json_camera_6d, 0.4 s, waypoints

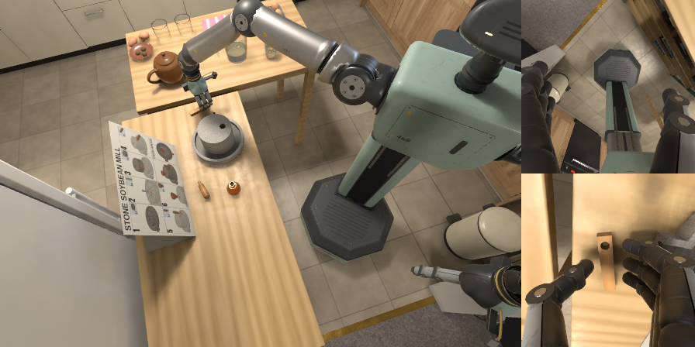R -262 -326 1267, 5 44 90, 52 76 -40, 33, tips 0 -26 144, 23 24 146, 0 24 146, -23 24 147. L 404 240 584, 4 41 91, -88 -42 23, 126, tips 0 76 145, 23 -74 147, 0 -74 147, -23 -74 147. Base. Camera 1065, -4 -41 -91
{"right": {"position": [-0.262, -0.326, 1.267], "rotation": [0.852, -0.487, 0.194, 0.522, 0.756, -0.395], "gripper": 0.033, "thumb": [0.000, -0.026, 0.144], "index": [0.023, 0.024, 0.146], "middle": [0.000, 0.024, 0.146], "ring": [-0.023, 0.024, 0.147]}, "left": {"position": [0.404, 0.240, 0.584], "rotation": [-0.479, 0.810, -0.339, -0.877, -0.424, 0.226], "gripper": 0.126, "thumb": [0.000, 0.076, 0.145], "index": [0.023, -0.074, 0.147], "middle": [0.000, -0.074, 0.147], "ring": [-0.023, -0.074, 0.147]}, "base": [0.000, 0.000, 0.000]}

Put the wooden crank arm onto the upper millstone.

{"right": {"position": [-0.264, -0.312, 1.298], "rotation": [0.852, -0.486, 0.193, 0.521, 0.756, -0.395], "gripper": 0.034, "thumb": [0.000, -0.027, 0.145], "index": [0.023, 0.024, 0.146], "middle": [0.000, 0.025, 0.146], "ring": [-0.023, 0.025, 0.147]}, "left": {"position": [0.403, 0.240, 0.584], "rotation": [-0.479, 0.810, -0.339, -0.877, -0.424, 0.227], "gripper": 0.126, "thumb": [0.000, 0.076, 0.145], "index": [0.023, -0.074, 0.147], "middle": [0.000, -0.074, 0.147], "ring": [-0.023, -0.074, 0.147]}, "base": [0.000, 0.000, 0.000]}
